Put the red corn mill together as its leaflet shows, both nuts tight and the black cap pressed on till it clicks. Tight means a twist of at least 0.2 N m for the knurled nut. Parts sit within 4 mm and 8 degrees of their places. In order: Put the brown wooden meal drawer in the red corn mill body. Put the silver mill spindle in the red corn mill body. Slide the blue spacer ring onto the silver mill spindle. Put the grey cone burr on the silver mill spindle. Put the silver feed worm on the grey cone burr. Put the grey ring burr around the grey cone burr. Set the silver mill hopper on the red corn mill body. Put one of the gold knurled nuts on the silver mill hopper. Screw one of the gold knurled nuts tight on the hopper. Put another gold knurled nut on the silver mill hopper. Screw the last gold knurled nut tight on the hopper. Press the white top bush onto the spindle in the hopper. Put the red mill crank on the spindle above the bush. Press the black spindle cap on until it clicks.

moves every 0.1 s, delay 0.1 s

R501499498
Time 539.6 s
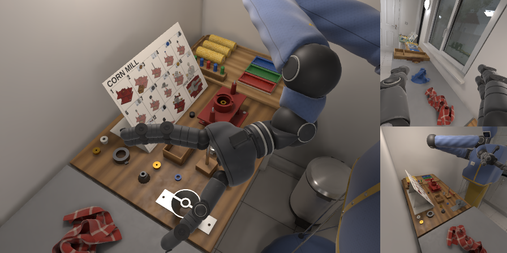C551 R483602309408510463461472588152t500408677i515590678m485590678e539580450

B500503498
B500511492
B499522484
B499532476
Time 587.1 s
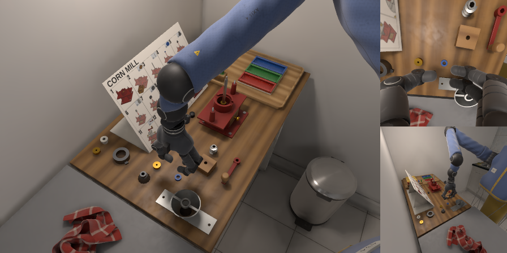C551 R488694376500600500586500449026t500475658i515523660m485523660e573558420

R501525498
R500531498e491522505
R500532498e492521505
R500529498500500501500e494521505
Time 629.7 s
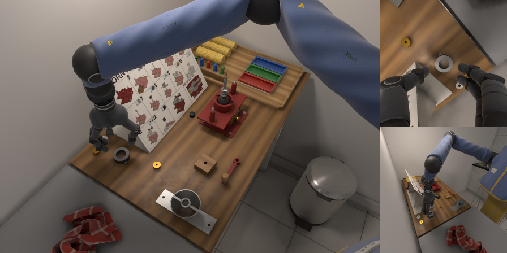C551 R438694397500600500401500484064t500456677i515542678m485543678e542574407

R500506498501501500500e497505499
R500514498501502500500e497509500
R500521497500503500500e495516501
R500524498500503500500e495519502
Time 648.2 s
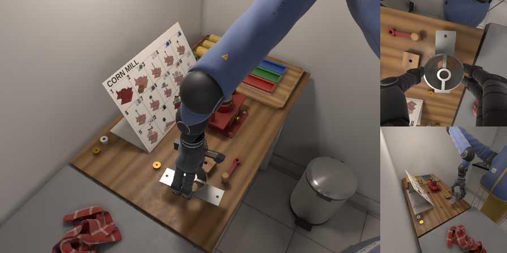C551 R500684361500600500461500408078t500447677i515548678m485548678e579548417

R514466541500476499500e544480503
R514467542501476499500e542482501
R514467543501475500500e541483499
R515468543501475500500e539484498
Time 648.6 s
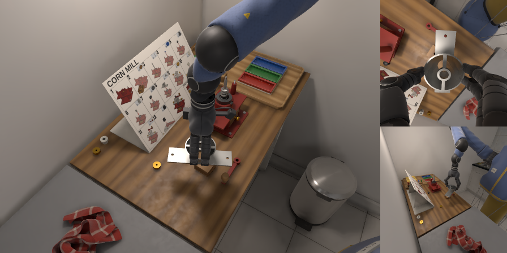C551 R507670379499600499496499400078t500447677i515548678m485548678e599539418

R515469543500475499500e535485496
R515470543500475499500e532486495
R515470543501476500500e530487494
R515471544501476500500e527488494
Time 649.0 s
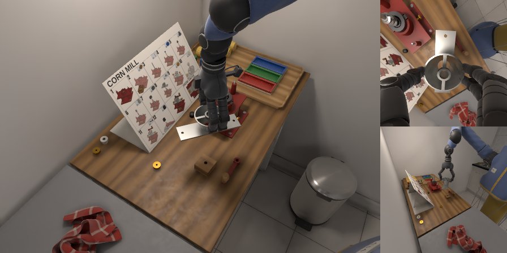C551 R514657399500600499534499406078t500447677i515548678m485548678e615532417

R516473545501475500500e523489493
R516474546501475500500e520490493
R516476547501477500500e517492494
R516479547501479500500e513493495
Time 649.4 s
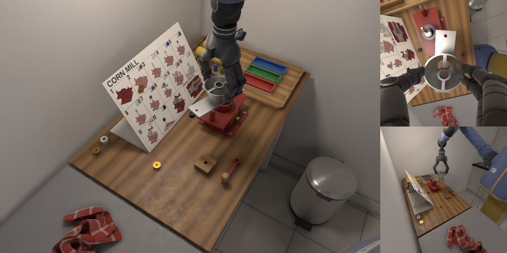C551 R521646419499600499566500424078t500447677i515548678m485548678e627527414

R516486546501483500500e511505504
R515494544501488499500e510516512
R511509533501494499500
R506522519
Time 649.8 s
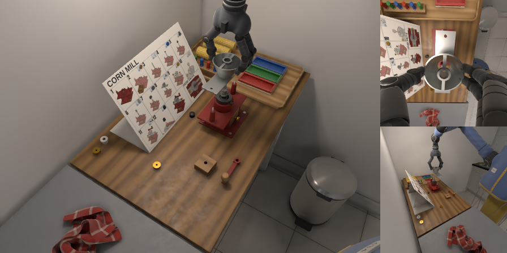C551 R529640439499600499583500444078t500447677i515548678m485548678e633528415

R502530507502499500500
R501531500
R500526498
R500520498e498518511
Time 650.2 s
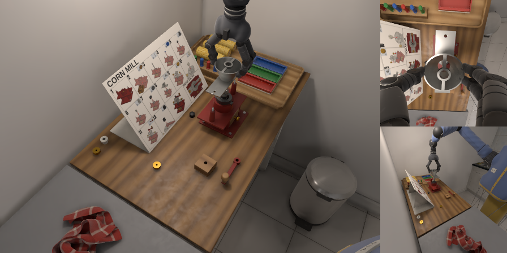C551 R530652445500600499584500446078t500447677i515548678m485548678e633535419

R500510498e500514508
hold
hold
hold
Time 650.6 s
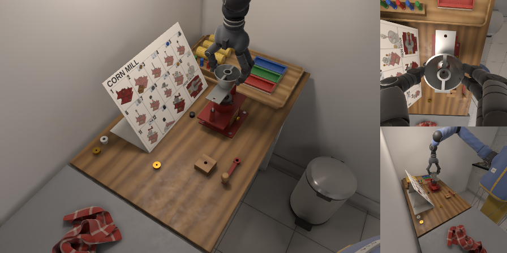C551 R531659445500600500584500446078t500447677i515548678m485548678e633540422

hold
hold
R499505499
R499512499
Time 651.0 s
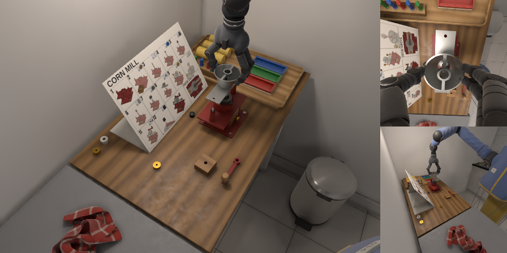C551 R530658445500600500584500446078t500447677i515548678m485548678e633540422

R500517499
R500516498
R500512498
R499506498e499513507
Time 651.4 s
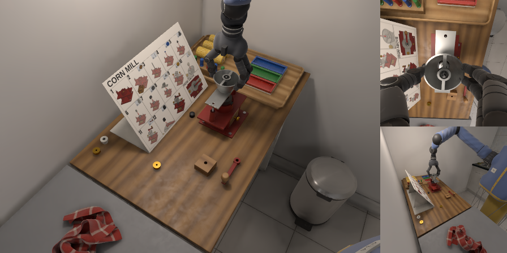C551 R530666445500600500584500446078t500447677i515548678m485548678e632544425

R500504498e501517509
R500504499e501516508
R500502499e500510505
hold
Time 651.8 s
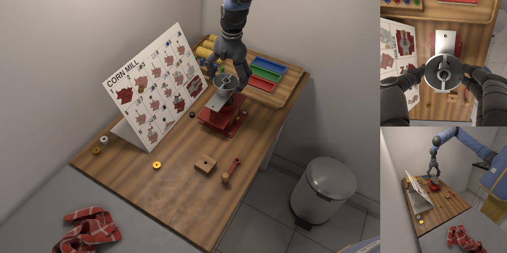C551 R530669445500600500584500446078t500447677i515548678m485548678e633548427

hold
hold
R500501499
R500504499
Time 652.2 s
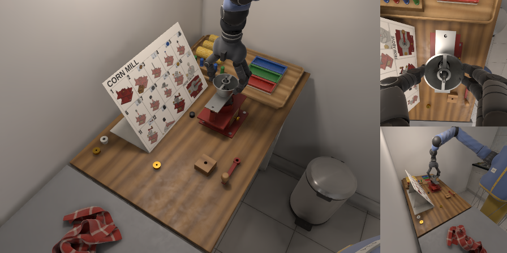C551 R530669445500600500584500446078t500447677i515548678m485548678e633549427

R500506499
R500505498
R500502498
hold
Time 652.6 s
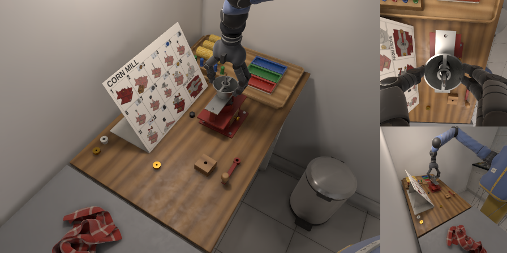C551 R530672445500600500584500446078t500447677i515548678m485548678e633551428

hold
R499499498t500506500i500495500m500495500
Rt500501500i500499500m500499500
Rt500498500i500501500m500501500
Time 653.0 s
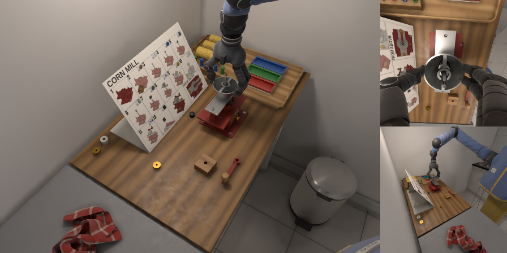C551 R530673445500600500584500446079t500447677i515548678m485548678e632551428

Rt500497500i500503500m500503500
Rt500496500i500504500m500504500
Rt500493500i500510500m500510500
R500498499
Rt500497500
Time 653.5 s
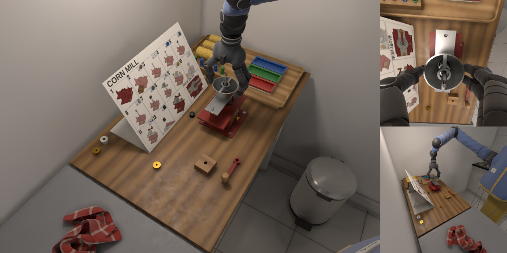C551 R530673445500600500584500446093t500440677i515556678m485556679e632551428

hold
hold
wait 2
R500489498
R500478498500500499500
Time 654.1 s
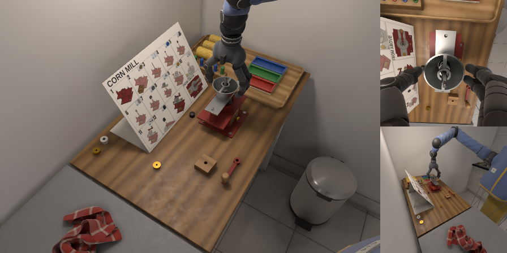C551 R530672445500600500584500446098t500438677i515559678m485559678e632551428

R500466498
R499460498t500506500i500496500m500497500e502482490
R496463495t500514500i500489500m500489500e498483491
R490472490t500512500i500489500m500489500e492487493
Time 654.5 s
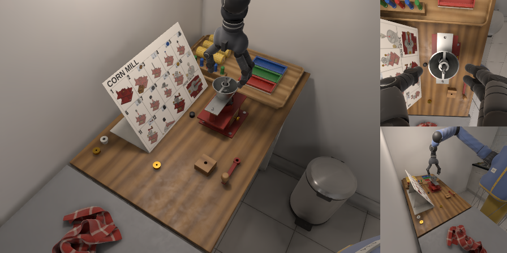C551 R530657444500600500584500446089t500445677i515555678m485556678e633543424

R480486480t500508500i500488500m500488500e483493497
R471498471t500511500i500488500m500488500e474498499
R466508466t500511500i500488500m500488500e467503501
R464514464t500512500i500488500m500488500e465506502
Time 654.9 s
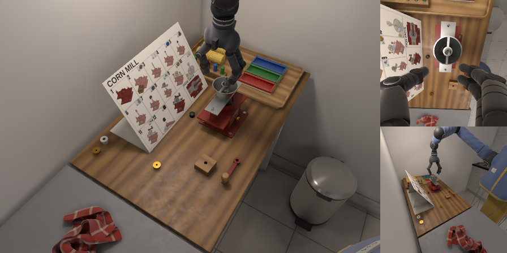C551 R520654435501600500584500446064t500456677i515542678m485543678e627540423

R465518463t500512500i500488500m500487500e464509502
R465519464t500512500i500488500m500488500e464511502
R466521465t500504499i500497499m500497499e463513502
R466521465t500503500i500497500m500497500e462514501
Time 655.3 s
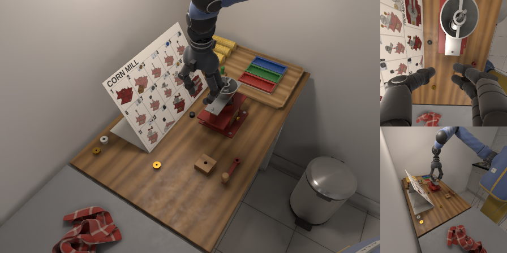C551 R505662421501600500584499446035t500471677i515528678m485528678e610543423

R467523465t500504499i500497499m500497499e462515500
R466524466t500508498i500493499m500493499e461516498
R467525467t500501500i500499500m500499500e460517497
R468526467t500503499i500497499m500497499e460519496
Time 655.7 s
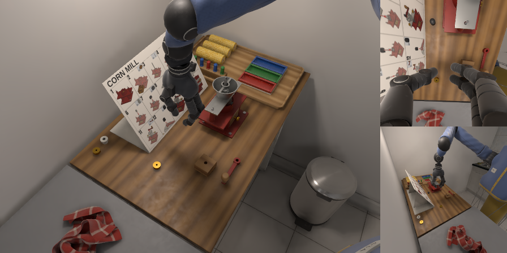C551 R490673407501600500584499446026t500476675i515524677m485524677e593548422

R467526467t500497501i500501501m500501501e460520495
R468527467t500498501e461522494
R472527470e464521494
R476525475
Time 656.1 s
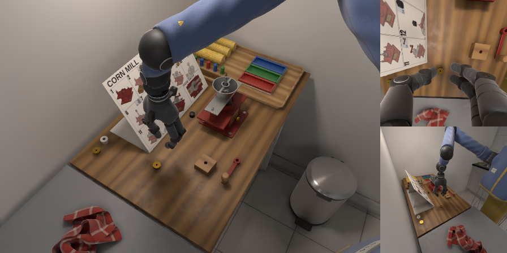C551 R476685393501600500584499446028t500474676i515525678m485525678e575555419

R483520482
R490515489
R496508495
hold
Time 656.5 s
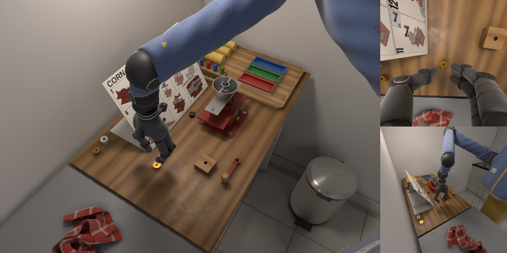C551 R470694387501600500584499446029t500474677i515525678m485525678e564562417

hold
R500506499
R500515499500500501500
R500523499
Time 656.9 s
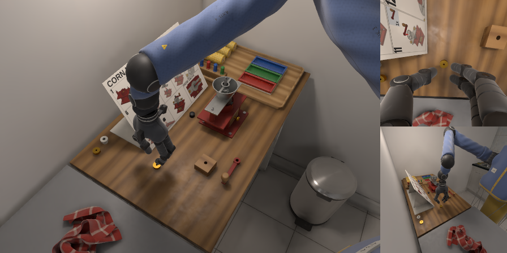C551 R470697387500600500584500446029t500474677i515525678m485525678e563565417

R500526499
R499524498e492516501
R499520498
R500513498
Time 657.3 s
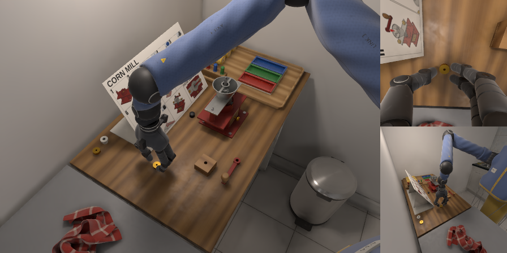C551 R469707387500600499584500446029t500474677i515525678m485525678e561570418

R501509499
R500504499
R500501499
hold
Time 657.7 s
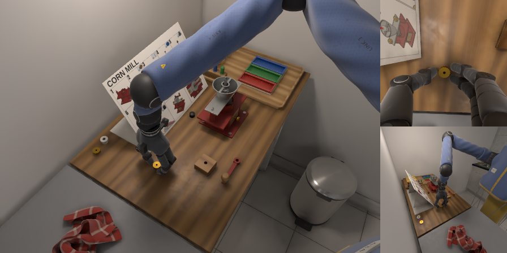C551 R470710387500600500584500446029t500474677i515525678m485525678e560573419

Rt500505500i500494500m500494500
hold
Rt500505500i500494500m500494500
Rt500505500i500494500m500494500
Rt500501500i500494500m500498500
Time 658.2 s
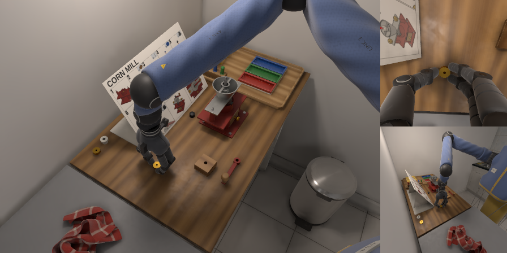C551 R470710387500600500584500446018t500479677i515519679m485519679e560573419

Rt500502499i500498499m500497499
Rt500506498i500496498m500495498
Rt500509496i500495497m500494497
hold
Rt500509497i500494498m500494498
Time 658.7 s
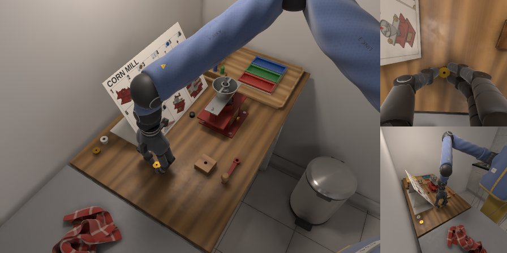C551 R470710387500600500584500446016t500479676i515518678m485518678e560573419

Rm500493498
hold
hold
R501490499
R503480501501500500500
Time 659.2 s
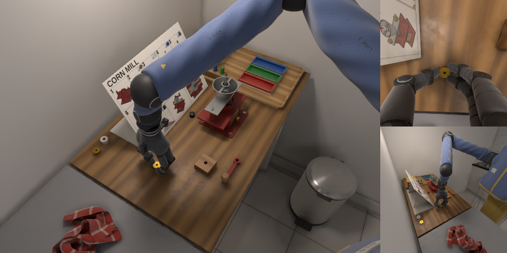C551 R470710387500600500584500446016t500480676i515518678m485518678e560573419

R511472509
R521469516
R529467523e535478509
R533467525e539477509
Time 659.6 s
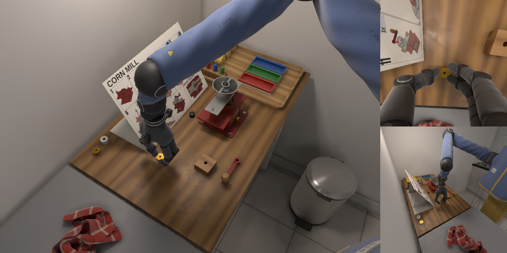C551 R475700391499600501584501446016t500480676i515518678m485518678e568566420

R534467527500499499500e542480509
R535469527e543484509
R536470528e543484507
R536471529e543483505
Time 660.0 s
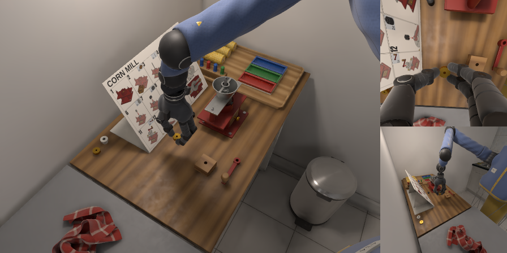C551 R489687402499600500584501446016t500480676i515518678m485518678e587557424

R536472528e544485504
R536473528e543488503
R535477528e541491503
R532482525e535495502
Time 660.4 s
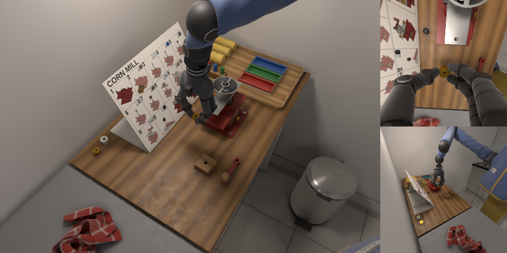C551 R505675415499600500584501446016t500480676i515518678m485518678e607549426

R524490518e525499502
R516498511e515501502
R507500505
hold
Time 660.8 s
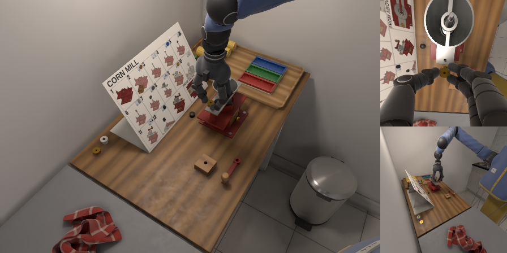C551 R517671424500600500584500446016t500480676i515518678m485518678e619548426

hold
hold
R503502502
R505505505500501500500
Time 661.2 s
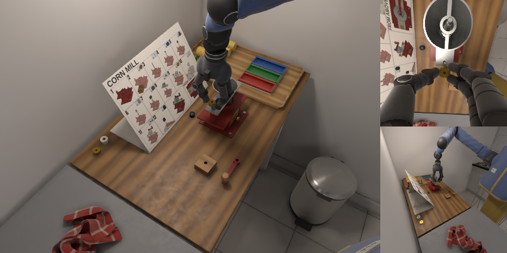C551 R517671424500600500584500446016t500480676i515518678m485518678e619548426

R505508505
R503508503500500500500
R501505501
hold
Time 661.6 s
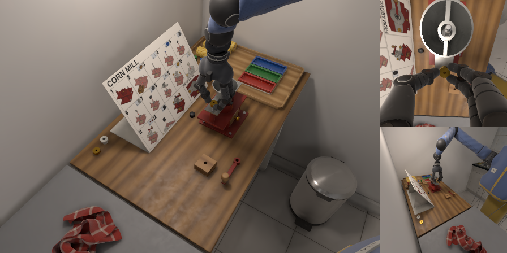C551 R519675427500600500584500446016t500480676i515518678m485518678e621550428

hold
hold
R500499498
R500501499
R500503499
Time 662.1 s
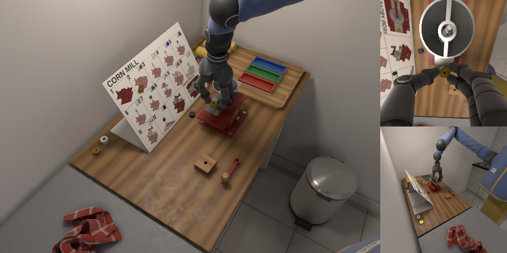C551 R519676427500600500584500446016t500480676i515518678m485518678e620550428

R500503498
R500502498
R500501498
R500502499
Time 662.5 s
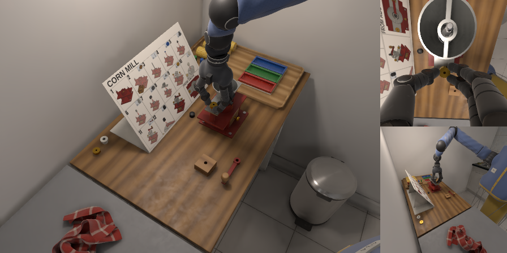C551 R519677427500600500584500446016t500480676i515518678m485518678e620551428

R500502499
R500502499
R500502498
R500501498
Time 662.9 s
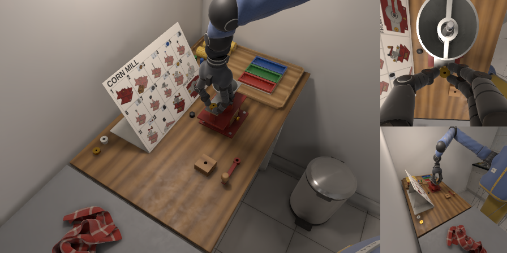C551 R519679427500600500584500446016t500480676i515518678m485518678e620552429

hold
hold
hold
R500498499
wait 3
Rt500505499i500496499m500496499
Rt500501500i500499500m500499500
Rt500499500i500501500m500501500
Rt500498500i500503500m500503500
Rt500497500i500504500m500504500
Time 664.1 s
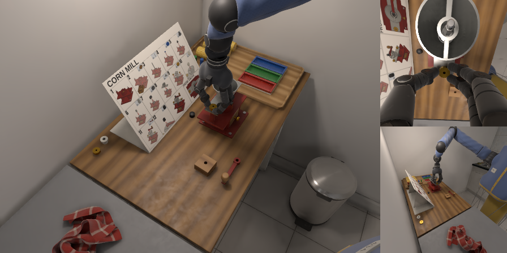C551 R519679427500600500584500446018t500478677i515518678m485519679e620553429

Rt500496500i500506500m500506500
Ri500504500m500504500
Rt500499499
hold
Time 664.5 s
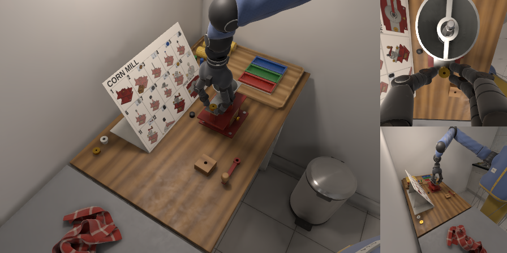C551 R519679427500600500584500446027t500474677i515524678m485524679e620553429

hold
R500499498
R500501498
R500502499
R500502499
R500501498
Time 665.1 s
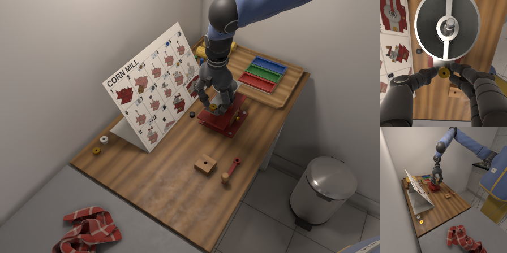C551 R519680427500600500584500446028t500474676i515524678m485525679e620553429

R500501498
R500498499
hold
hold
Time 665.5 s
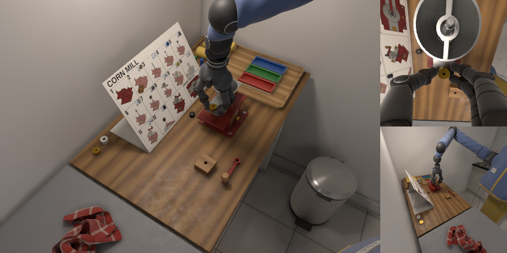C551 R519680427500600500584500446027t500474676i515524678m485524678e620553429

hold
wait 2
R504498495
R508498493499500500500
R510498498
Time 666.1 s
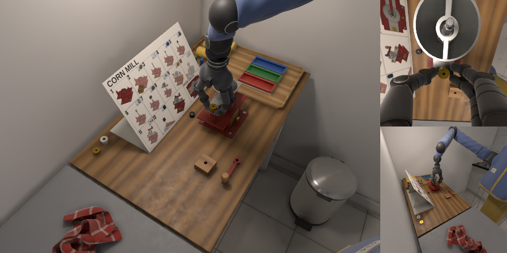C551 R520680426500600500584500446028t500474676i515524678m485525679e620553429

R511498504
R512499507t500506499
R510499507t500508499
R503499509t500508499
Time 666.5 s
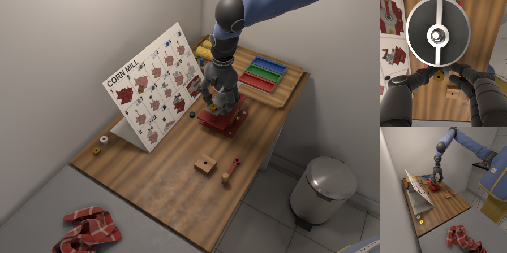C551 R524680428500600499584500446033t500469677i515524678m485525679e625554430

R495498512t500506499
R488498511t500501500
R485499507t500498500
R488499497e488499499
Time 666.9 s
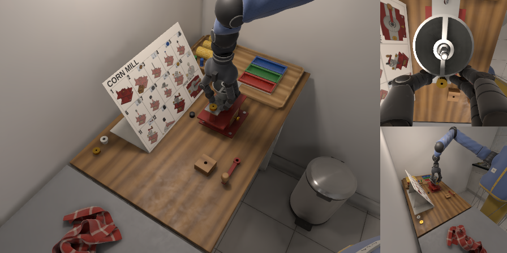C551 R523680433500600499584499446025t500477677i515524678m485525679e624555430

R492499489t500498500m500498499
R490498484m500494498
R487498484m500493498
R488499483m500491498
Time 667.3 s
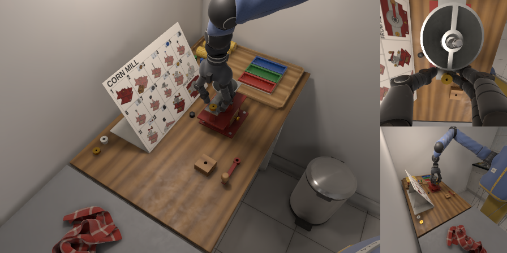C551 R519680430500600499584499446031t500474677i515524678m485531679e619554429

R491499483m500491498
R490499483i500496499m500495499
R490499485i500493498m500501500
R498499487i500491498
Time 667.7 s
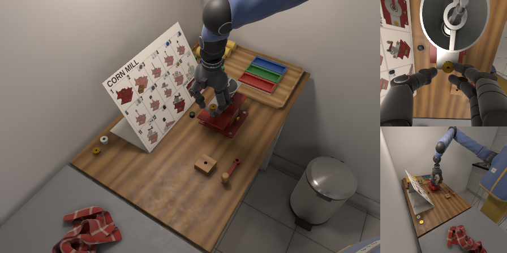C551 R515680424501600499584499446030t500474677i515531680m485522677e615554429

R508498488i500491498
R516498491i500494498e516499501
R518498496i500500499
R512499503i500502501
